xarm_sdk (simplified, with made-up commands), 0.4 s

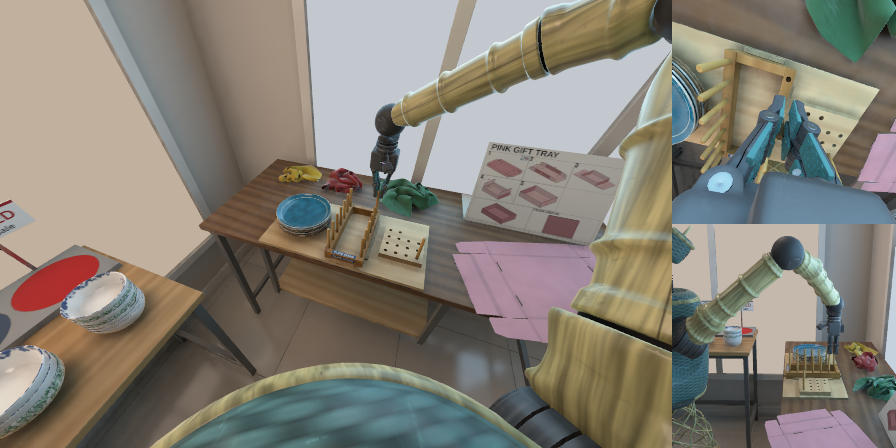R 742 -289 164, 0 0 -100, -52 -86 0, 9. Base. Head -11 43. Camera 131 -16 610, 72 -14 -68, -19 -98 0
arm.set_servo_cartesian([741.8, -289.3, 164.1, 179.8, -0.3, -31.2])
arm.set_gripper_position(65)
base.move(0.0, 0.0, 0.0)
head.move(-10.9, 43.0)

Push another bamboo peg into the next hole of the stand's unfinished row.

arm.set_servo_cartesian([740.1, -289.7, 140.2, 179.8, -0.3, -31.2])
arm.set_gripper_position(0)
base.move(0.1, 0.1, 0.0)
